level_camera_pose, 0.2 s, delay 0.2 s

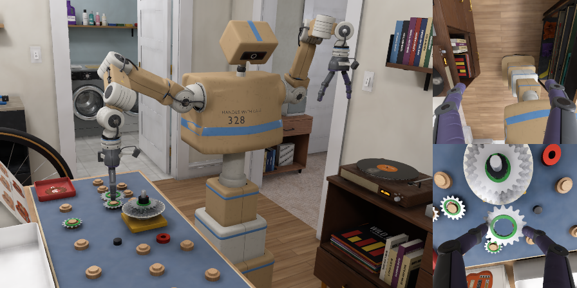R -302 542 1177, 0 100 -1, 27 -1 -96, 56, tips 0 -36 147, 0 36 147. L 453 266 1494, 0 100 0, -87 0 -50, 126, tips 0 75 146, 0 -74 147. Base. Camera 1540, 1 30 95, 100 -5 0
R424635544500600499527499404056t500500500i500500500 L613566624500600500413500450126t500500500i500500500 B500500500

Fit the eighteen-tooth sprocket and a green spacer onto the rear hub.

R434631548500600500580500440041t500512498i500484497 L613567624500600500413500450126
